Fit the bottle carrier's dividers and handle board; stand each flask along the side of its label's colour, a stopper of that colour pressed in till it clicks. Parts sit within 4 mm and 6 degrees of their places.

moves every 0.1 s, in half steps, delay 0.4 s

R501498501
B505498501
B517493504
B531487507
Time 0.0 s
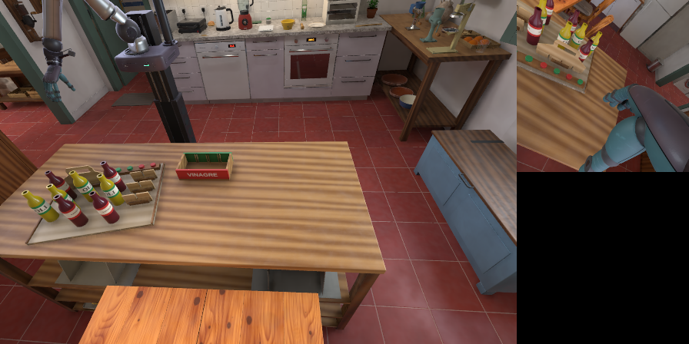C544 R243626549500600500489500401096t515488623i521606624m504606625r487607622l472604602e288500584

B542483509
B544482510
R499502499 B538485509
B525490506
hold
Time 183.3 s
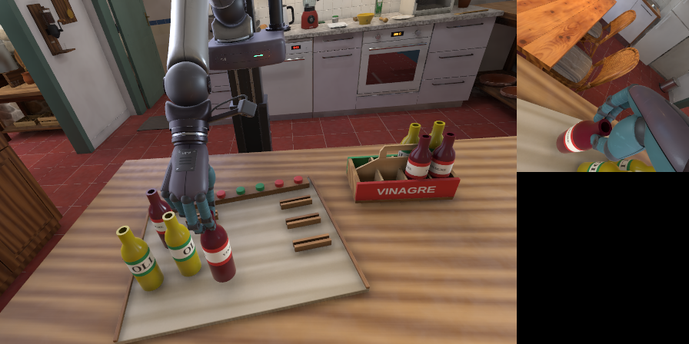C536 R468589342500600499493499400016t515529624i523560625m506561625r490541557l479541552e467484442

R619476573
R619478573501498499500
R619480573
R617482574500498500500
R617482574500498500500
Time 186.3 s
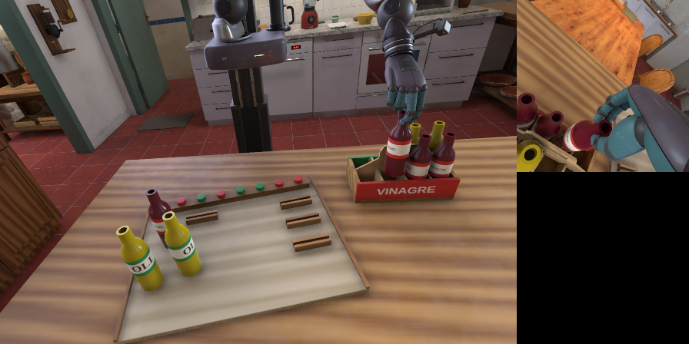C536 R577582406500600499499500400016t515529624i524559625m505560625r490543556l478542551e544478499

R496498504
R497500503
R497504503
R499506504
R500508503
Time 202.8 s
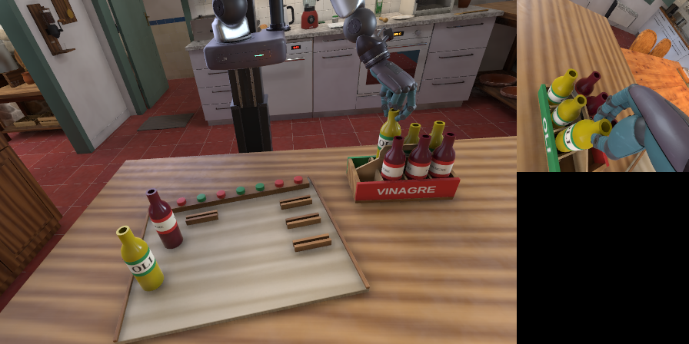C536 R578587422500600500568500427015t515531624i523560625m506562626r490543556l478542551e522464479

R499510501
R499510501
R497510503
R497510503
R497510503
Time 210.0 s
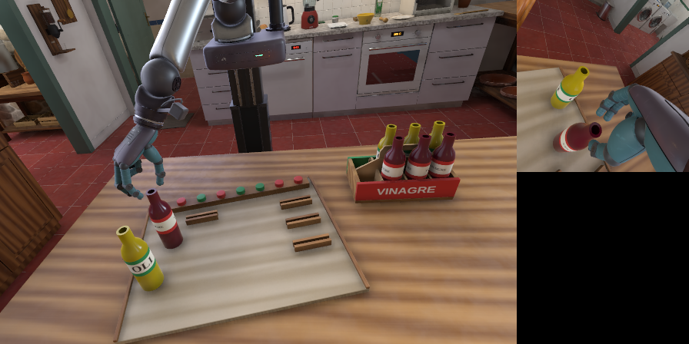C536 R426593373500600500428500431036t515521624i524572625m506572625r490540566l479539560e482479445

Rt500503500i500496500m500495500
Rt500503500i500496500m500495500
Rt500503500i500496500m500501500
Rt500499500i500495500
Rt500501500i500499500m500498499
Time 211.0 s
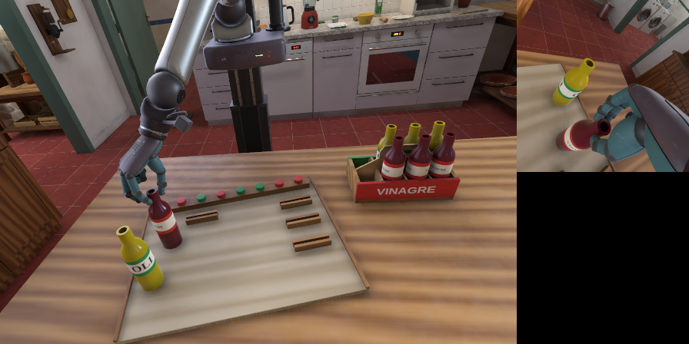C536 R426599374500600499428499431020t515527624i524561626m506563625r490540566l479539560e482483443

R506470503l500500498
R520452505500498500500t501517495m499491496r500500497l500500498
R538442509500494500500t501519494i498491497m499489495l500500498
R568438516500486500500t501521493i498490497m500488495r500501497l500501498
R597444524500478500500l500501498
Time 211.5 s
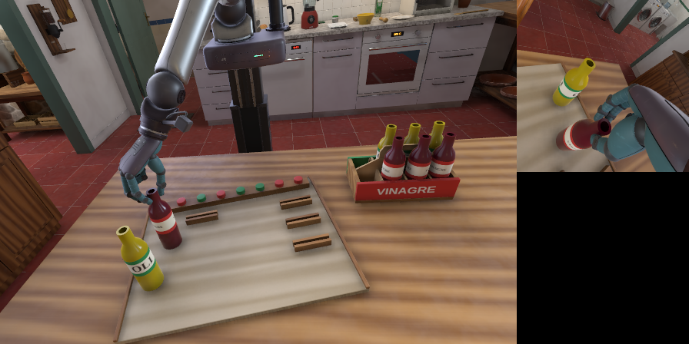C536 R426599374500600500428499431017t516529624i524561625m506561625r490540562l479540556e482483443

R618452528500470500500t501522493i498489497m500488495r500501497l500501498
R629460533500466500500r500501498
R634466534500462500500
R636470534500458500500
R636474537499456499500r500501499l500501499
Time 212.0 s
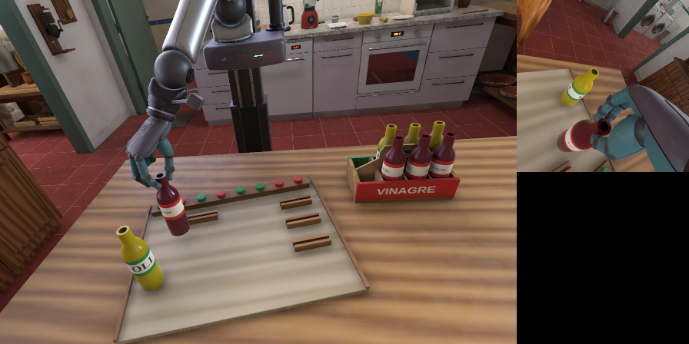C536 R436589376499600499433499426016t515530624i524561625m507561625r490541558l478540553e488474449

R636476537500454497500
R636478537501452499500
R636480537500452500500
R636482537500450500500
R636482537499450499500
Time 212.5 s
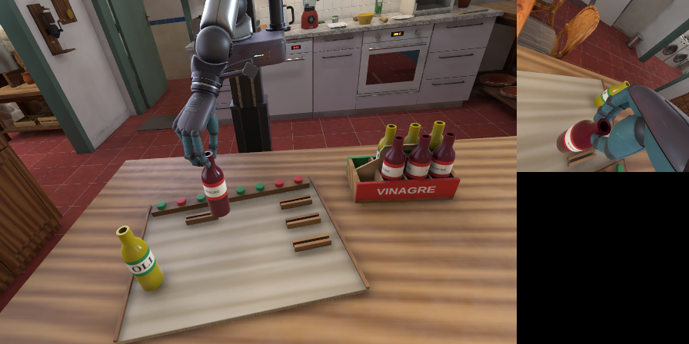C536 R464582382499600499455499410016t515530624i523560626m506561626r490542556l478541551e497463461

R636482537500450497500
R636482537500452497500
R636484537500452500500
R638486538500452500500
R638486538500452500500
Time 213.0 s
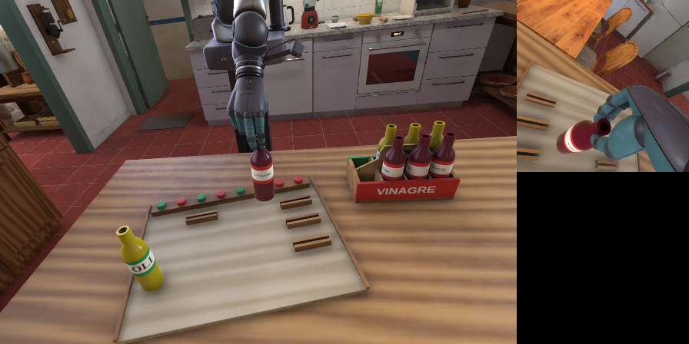C536 R493579390500600499489499401016t515530624i523560626m506561626r490543556l478542551e499456470

R636488537499454499500
R636490537499456499500
R635494539500460497500
R631500537501464499500
R622504535500468500500
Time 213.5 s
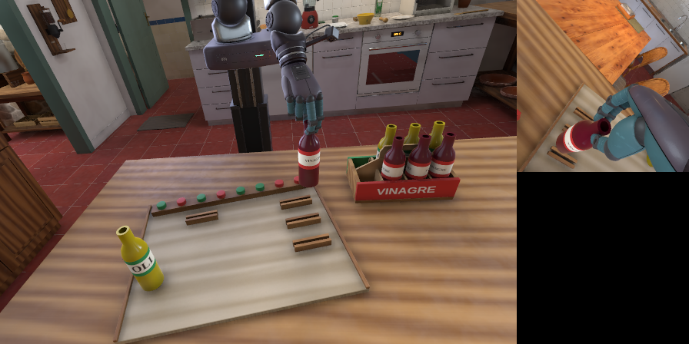C536 R522576397500600499524499403016t515530624i523560626m506561626r490543556l478542551e500453474

R602512529500474500500
R580518524499482499500
R551524516
R527524509
R509518505
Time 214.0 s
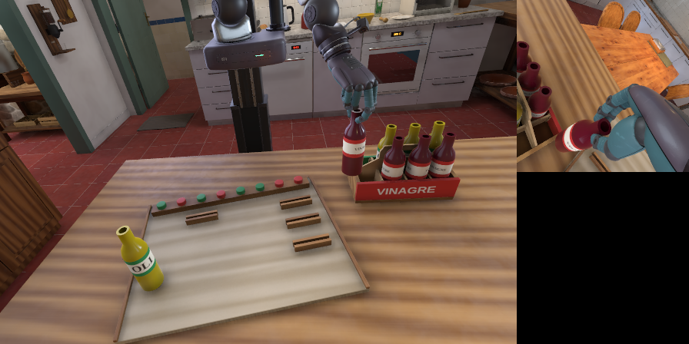C536 R550576404500600499551499414016t515530624i523560626m506561626r490543556l478542551e505455474

hold
hold
hold
hold
R499496504
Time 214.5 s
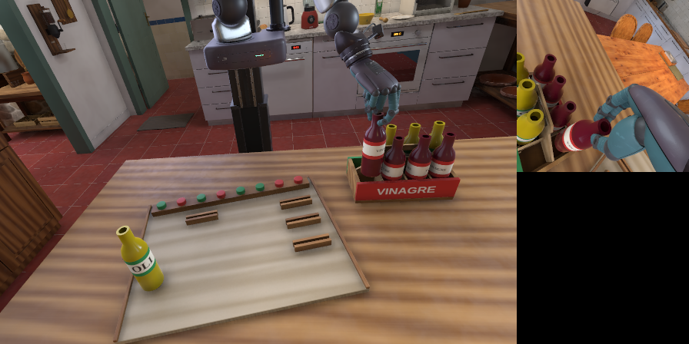C536 R562581407501600499557498418016t515530624i523560626m506561626r490543556l478542551e511460473

R502496507
R503496511
R503496514
hold
R499498507
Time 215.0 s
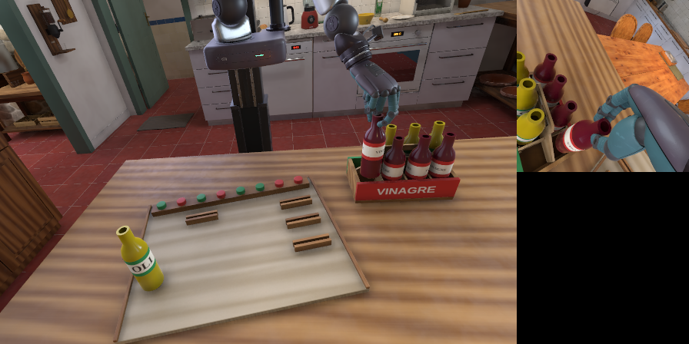C536 R562582407501600499557498418016t515530624i523560626m506561626r490543556l478542551e512460473

R499500504
Ri499490496m499487494
R500504503
R499506501
R497508503
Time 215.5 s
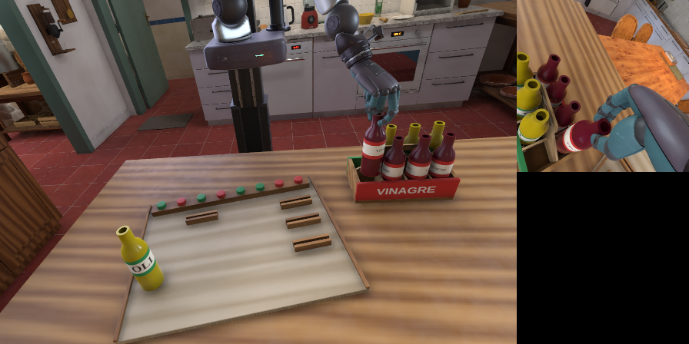C536 R563582409501600499557498418016t515530624i523560626m506561626r490543556l478542551e513460474

R497510503
R497510503
R499510501
R499510501
R497510503
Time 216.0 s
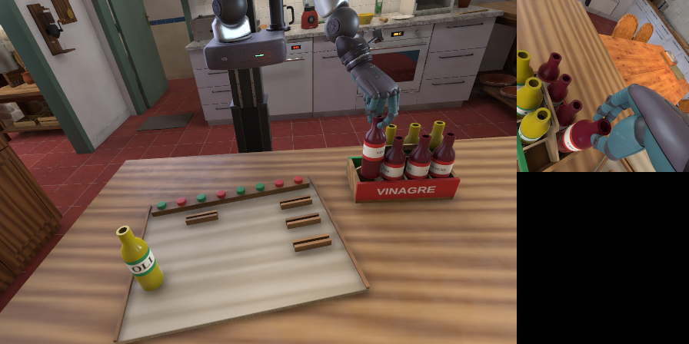C536 R563584409501600499557498418015t515530624i524560625m506561626r490543556l478542551e514461473

R497510503
R497510503
R499510501
R499510501
R499510501
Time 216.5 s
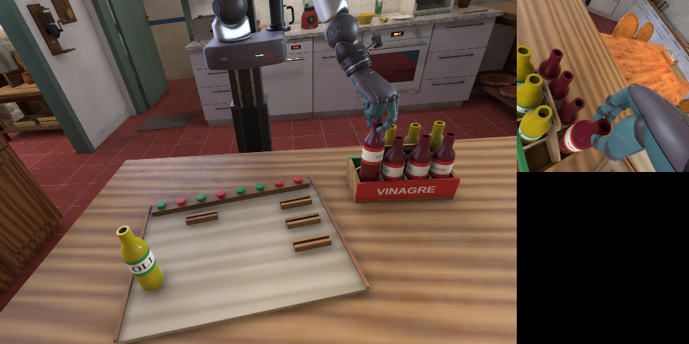C536 R563587409501600499557498418015t515530624i524560625m506561626r490543556l478542551e515463472

R497510503
R497510503
R497510503
R499510501
R499510501e513512498
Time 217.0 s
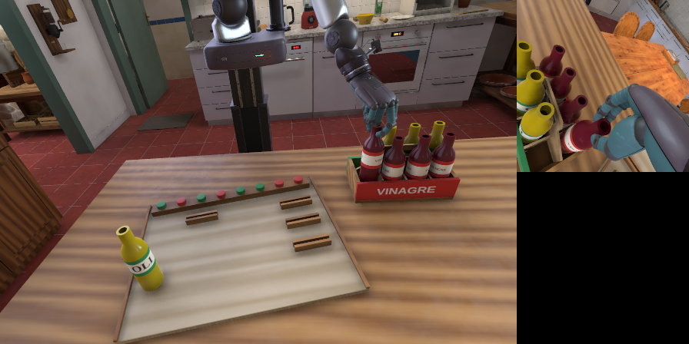C536 R563590409501600499557498418015t515530624i524560625m506561626r490543556l478542551e517465471

R499510501e513512498
R497510503e511512497
R497510503e510512496
R497510503e507512496
R499510501e507514496
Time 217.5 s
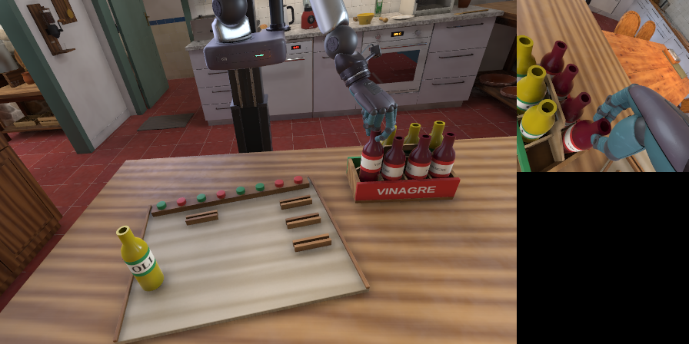C536 R563593409501600499557498418015t515530624i524560625m506561626r490543556l478542551e518467470

R500510503t503521493m500487494e507514496
R500510503e507512496
R497510503e508512494
R497508503e507510496
Re506508497
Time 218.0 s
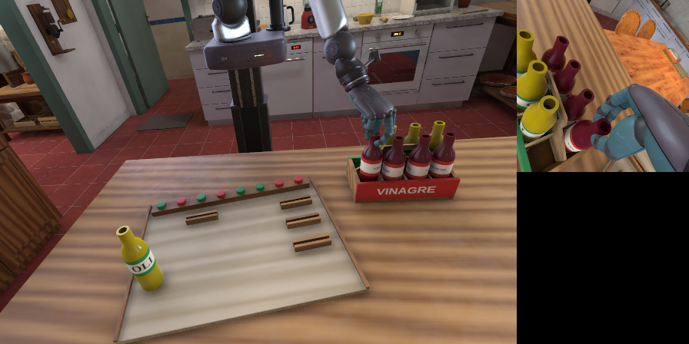C536 R563596409501600499557498418015t515530624i524560625m506561626r490543556l478542551e520470470

hold
hold
hold
hold
hold
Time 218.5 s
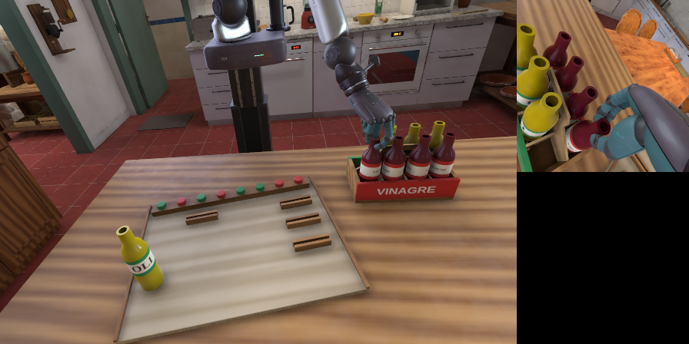C536 R563599409501600499557498418016t516530624i524560625m507561626r490543556l478542551e521472469

hold
R496494501
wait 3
R497500503t502517495i498493498m499490496
Rt500506499i499498500m499496499
Rt500499500i500501500m500501500
Rt500497500i500503500m500503500
Rt500495499i500505499m501505499
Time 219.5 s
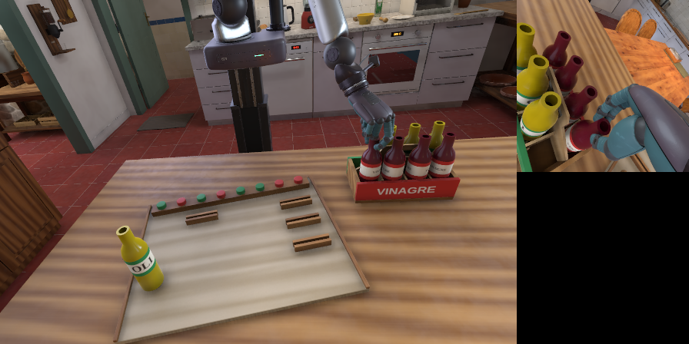C536 R563599409501600499557498418016t516530624i524560625m507561626r490543556l478542551e521471469

R499498501t500499500i500502500m500503500r500499502l500499501
R497484503t500494500i500508500m500509499r500498503
R496464501i500508500m499509499r500498506l501498505
R487442499m499506500r500499504l501499504
R473430493500502500500t499498500l501498504
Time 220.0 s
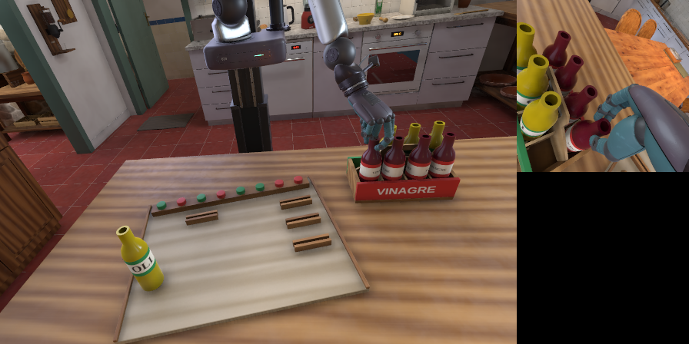C536 R562599409501600499557498418022t516526624i524563625m507564626r490543556l478542551e521472469

R446430478500506500500r500500502l500499504
R417442468500510500500l500499504
R393458455500514500500i499501500r500500502l500500503
R376472450500518500500r500500502
R367482444501520499500r500500502
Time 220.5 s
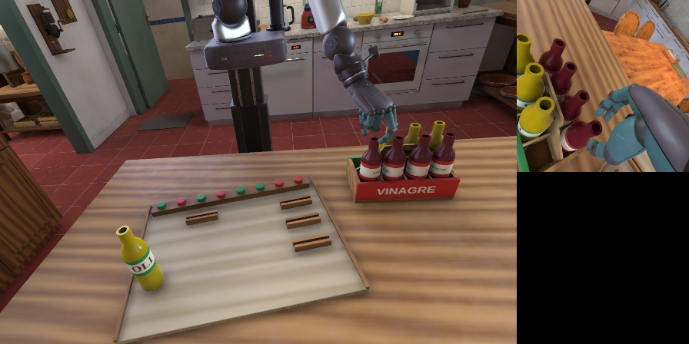C536 R561592408501600498557498418037t516521624i524572625m506574625r490540561l479540555e517466470

R365488445503522500500r500500502
R366490443500524500500
R366492443500524500500
R365494445500526500500
R365494442500526500500
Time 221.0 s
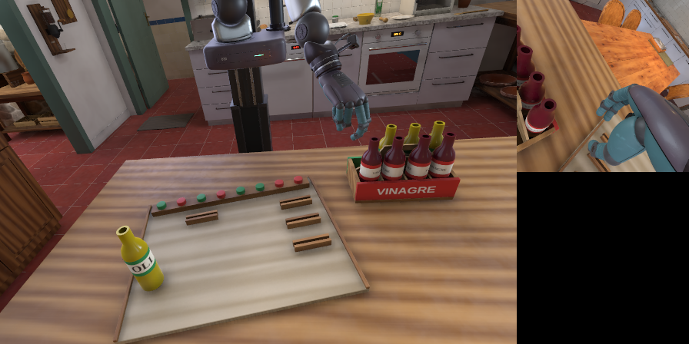C536 R540583399501600499548498413038t515520624i523573625m506573626r490540564l478539559e500459466

R365496442501528501500
R365496442500528500500
R365496442500528500500
R365496442500528500500
R365496442500528500500
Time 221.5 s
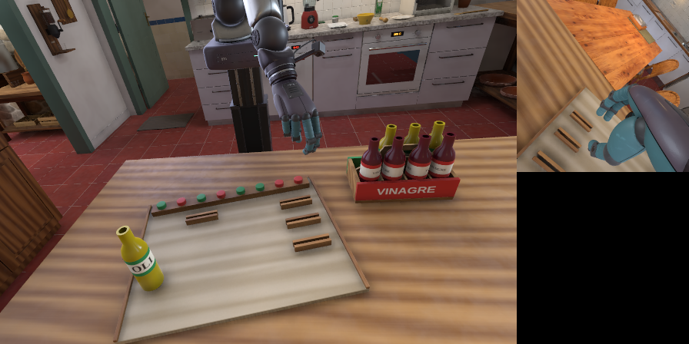C536 R512582386501600499532499405038t515520624i523573625m506573626r490540566l478539559e483459461

R366496440500528500500
R366496440500528500500
R366498440500528500500
R365500442500526500500
R365502442500526500500
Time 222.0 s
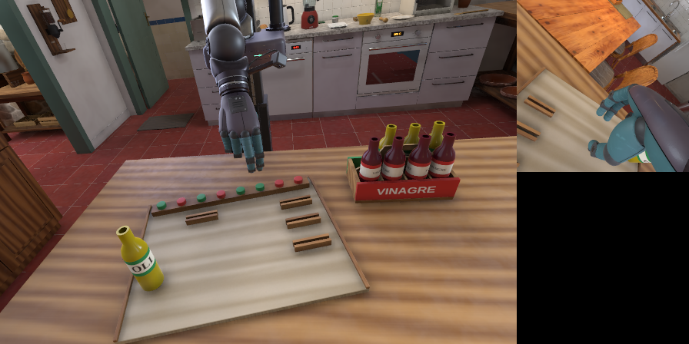C536 R484582374501600500512500401038t515520624i523573625m506573626r490540566l478539559e469462456

R366504443500524500500
R366508443499524501500
R367514444499522501500e439566477
R372520446499520501500
R386526451500516500500
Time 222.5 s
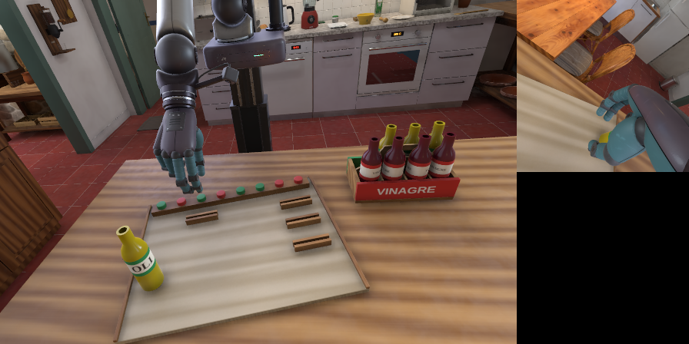C536 R456582361501600500493500400038t515520624i523574625m506573626r490540566l478539559e455469452

R405532461500512500500
R437536476
R464534488499504501500
R487524496
hold
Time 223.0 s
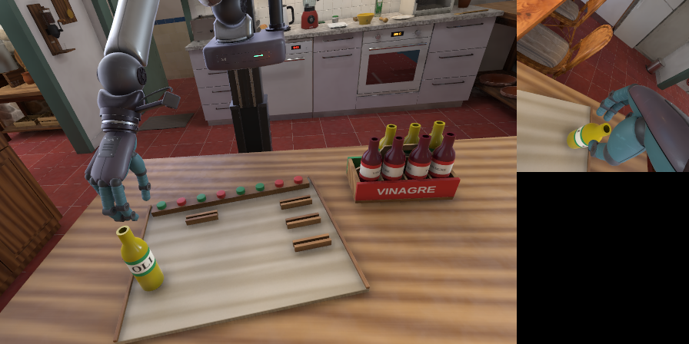C536 R429585348501600500477500403038t515520624i523574625m506573626r490540566l478539559e443482448

R499504501
hold
hold
hold
hold
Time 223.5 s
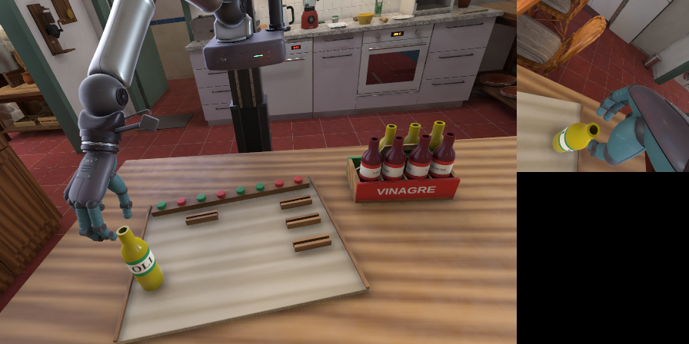C536 R421591345500600500474500403038t515520624i523574625m506573626r490540566l478539559e439491445

hold
R503498503
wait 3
R503510503
R504520501t500505500i500496500m500494500
R504532501
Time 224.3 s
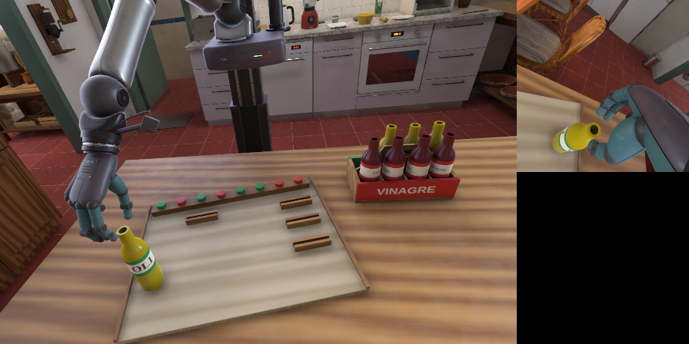C536 R421592345500600500474500403038t515520624i523574625m506573626r490540566l478539559e439491445

R501532501t500505500i500496500m500494500
R500528503t500504500i500496500m500494499
R500520503t500504500i500496500m500494500
Rt500504500i500496500m500495500
R500506503t500504500i500496500m500495500
R500502503t500499500i500496500m500500499
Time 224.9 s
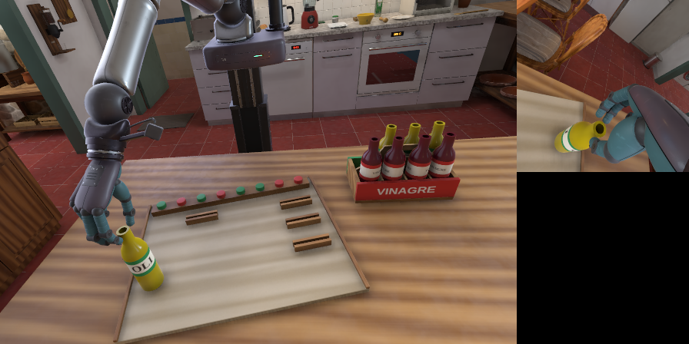C536 R421596345500600500474500403029t515525624i523570625m506568626r490540566l478539559e439494444

Ri500496501
Ri500496501m500501500
Ri500495500
Ri500493499m500501500
Rt500503500i500497499m500499500
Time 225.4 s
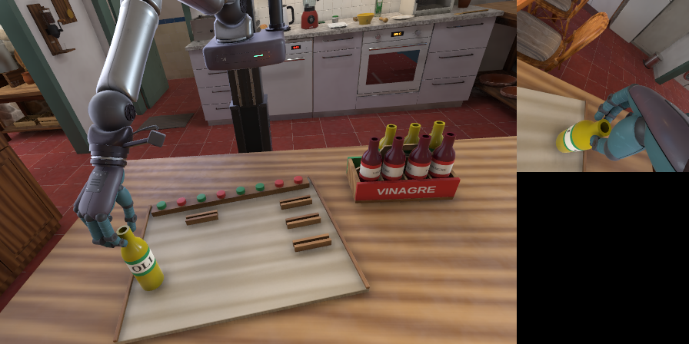C536 R421599345500600500474500403020t515527625i523564625m506562626r490540566l478539559e439496443

Rt501510498i499495498m500496498r500500499l501500499
R500496503t501513497i499495498m500495498r500500497l501500497
R503484503i499494498
R506468506t501512496i499493497m500495498r500500497
R519452512t502514496i498491497m500494498r500500497l501501497
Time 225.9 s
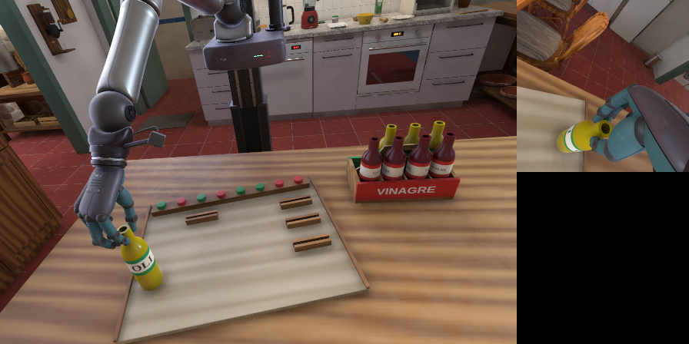C536 R421599345500600500474500403020t515526625i524558626m506563625r490540566l478539559e439496443

R537444525500496500500t502516495i498490496m499493497
R563442538500492500500t502519494m499491496r500500497
R586446552500488500500t502521493i498489496r500500497l500500498
R606452563500484500500t503522493i498488496m500490496l500500498
R616458570500480500500r499501498
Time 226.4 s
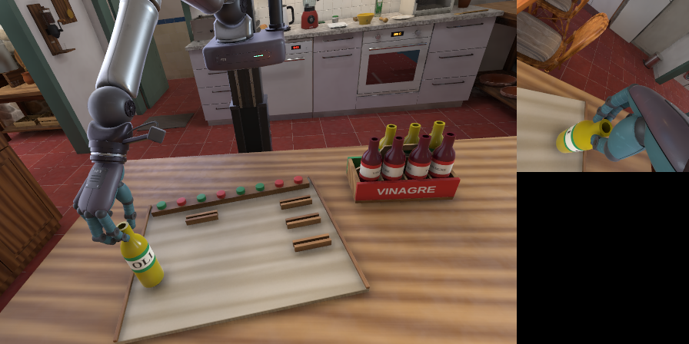C536 R422596345500600500474500403016t515529624i524558625m507562625r490540562l479539556e440492444

R620464574500478500500l500501499
R622466576500478500500
R623468577500476500500
R623470577501474499500i497488495r500501499l500501499
R620474577501474499500
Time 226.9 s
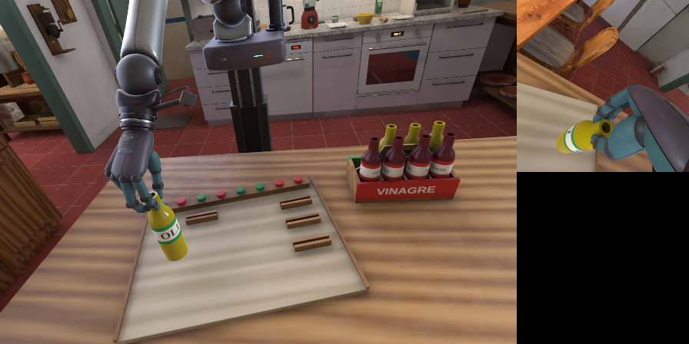C536 R440586355500600500483500401015t515530624i524558626m506562625r491540558l479540552e449475450

R620476577501472499500
R620476580500472500500r500501499
R620476580500472500500
R620478583500472500500
R619480581501472499500
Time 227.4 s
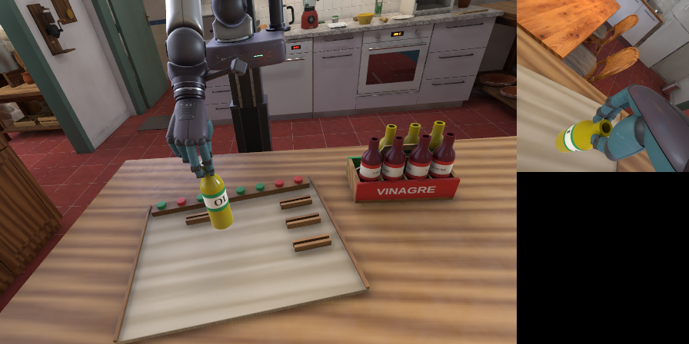C536 R466580371500600500500500400015t515529624i524558625m506561625r490542557l478541551e460462457

R618482583501472499500
R618484583501472499500
R618484583500472500500
R619486584500472500500
R619486584500472500500
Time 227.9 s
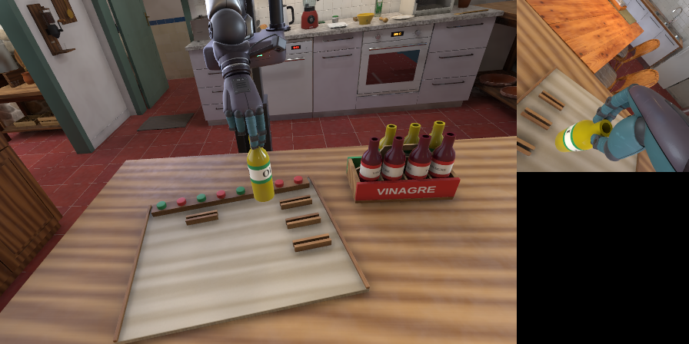C536 R491576387500600500521500402015t515529624i524558625m506561625r490542556l478542551e471453466

R616488584500472500500
R619490581500474500500
R620492580501474499500
R623494577500476497500
R623498571500478497500
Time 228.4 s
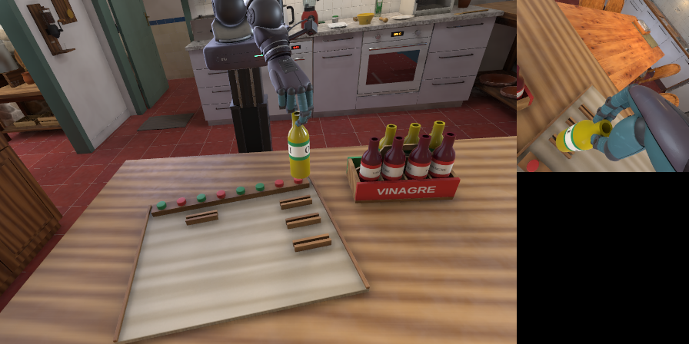C536 R516574404500600500540500408015t515529624i524558625m506561625r490542556l478542551e483448474

R623506557500480500500
R618514542500484500500
R601524522500488500500
R578534508
R547536501499496499500
